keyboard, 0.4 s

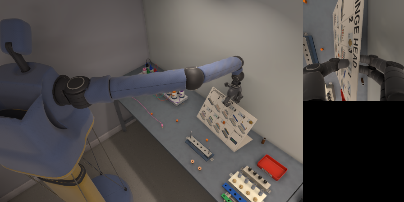R 465 1160 1083, 0 100 1, 87 0 50, 20, tips 0 -22 158, 15 20 160, -15 21 160. Base. Camera 1402, -7 70 71, 99 10 0

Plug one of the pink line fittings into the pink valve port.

> d1 r2 z2 index 0 -2 1 middle 0 -1 0
